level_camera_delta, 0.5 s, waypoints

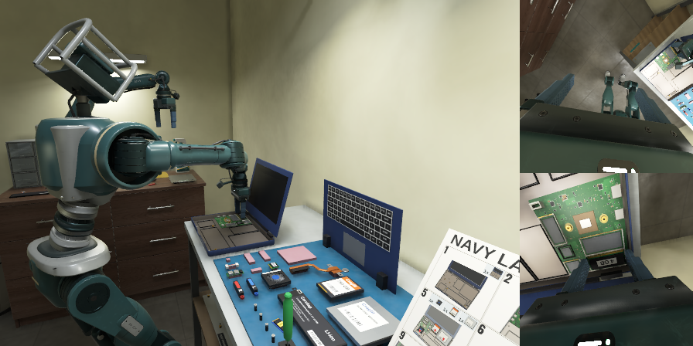R -90 460 1276, 0 100 -1, -38 1 93, 66. L -436 84 1428, 0 100 0, 77 0 -64, 110. Base. Camera 490, 0 21 98, 100 1 0

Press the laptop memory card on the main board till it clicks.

R500495500500500500470 L500500500 B500500500
